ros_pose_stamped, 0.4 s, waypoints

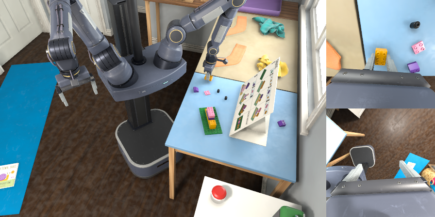R 300 -400 1182, 0 0 -100, 0 -100 0, 110. L 150 397 793, 0 0 -100, 56 -83 0, 31. Base. Camera 1062 -450 1886, -58 32 -75, 51 86 -3
right_pose: {position: {x: 0.3001, y: -0.3998, z: 1.1822}, orientation: {x: 1.000, y: 0.000, z: -0.001, w: 0.000}}
right_gripper: {position: 0.1100}
left_pose: {position: {x: 0.1497, y: 0.3974, z: 0.7930}, orientation: {x: -0.956, y: -0.294, z: -0.001, w: 0.000}}
left_gripper: {position: 0.0306}
base: {forward: 0.0000, left: 0.0000, turn_left: 0.000}

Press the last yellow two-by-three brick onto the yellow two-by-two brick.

right_pose: {position: {x: 0.2995, y: -0.4000, z: 1.1824}, orientation: {x: 1.000, y: 0.000, z: -0.002, w: 0.000}}
left_pose: {position: {x: 0.1843, y: 0.3760, z: 0.8334}, orientation: {x: -0.972, y: -0.236, z: 0.001, w: -0.001}}
left_gripper: {position: 0.0000}
base: {forward: 0.0000, left: 0.0001, turn_left: 0.000}
